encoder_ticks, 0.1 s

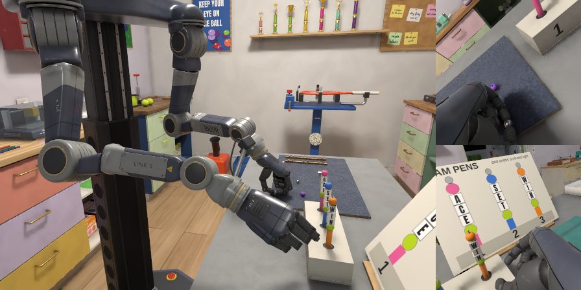R joints 21 26 -53 69 0 -23 78, 638 -25 96, 38 65 -66, 91 -39 14, 13, tips 15 27 124, 15 66 125, 7 43 75, -10 40 66, -22 39 60. L joints 5 -10 -4 99 -18 -56 30, 420 247 5, 0 0 -100, -90 -43 0, 2, tips 18 -33 106, 18 -57 108, 7 -43 71, -9 -40 63, -21 -39 57. Torso joints 667. Base. Camera 826 -493 412, -64 72 -28, 75 66 -2
2290,2346,1442,2828,2053,1788,2937,13,15,27,124,15,66,125,7,43,75,-10,40,66,-22,39,60,2102,1935,2006,3180,1843,1410,2387,2,18,-33,106,18,-57,108,7,-43,71,-9,-40,63,-21,-39,57,667,0,0,2048

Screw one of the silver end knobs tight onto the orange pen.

2290,2346,1442,2828,2053,1788,2937,13,15,27,124,15,66,125,6,43,74,-10,40,66,-21,39,59,2101,1934,2005,3183,1842,1407,2387,0,18,-34,106,18,-55,107,7,-43,71,-10,-41,62,-21,-40,56,667,0,0,2048
